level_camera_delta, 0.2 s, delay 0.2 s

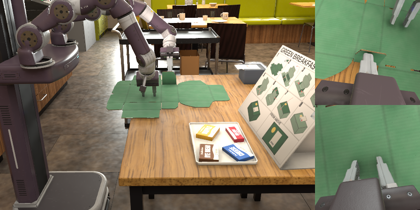R -49 500 1366, 2 86 51, 100 -1 -2, 40. L 54 447 1537, -1 71 -71, -100 0 1, 0. Base. Camera 520, -1 38 93, 100 2 0

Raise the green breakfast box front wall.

R499511500499500499501 L434471521514490484538 B500500500
